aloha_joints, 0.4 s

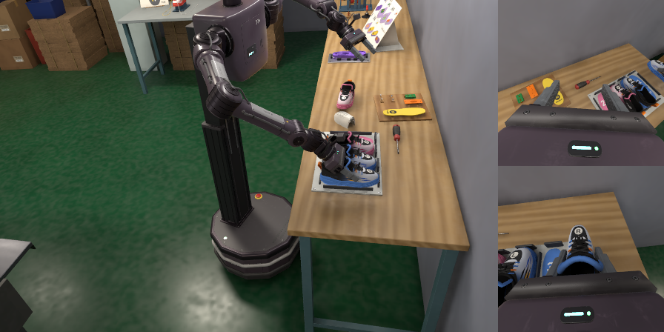R joints 75 48 -117 90 -1 -25 -81, 631 -196 128, 74 21 -64, 27 -96 0, 53. L joints 78 108 -91 130 -22 -9 -90, 488 354 341, 79 -21 -57, -26 -97 0, 82. Torso joints 871. Base. Camera 969 -1314 1061, -47 65 -60, 85 51 -12
[1.364, 1.877, -1.596, 2.275, -0.391, -0.160, -1.579, 0.75, 1.317, 0.844, -2.050, 1.574, -0.022, -0.444, -1.418, 0.48, 0.871, 0.000, 0.000, 0.000]

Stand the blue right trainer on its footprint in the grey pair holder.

[1.365, 1.877, -1.593, 2.276, -0.396, -0.159, -1.575, 0.75, 1.364, 0.803, -2.014, 1.762, -0.127, -0.627, -1.360, 0.38, 0.869, 0.000, 0.000, 0.000]
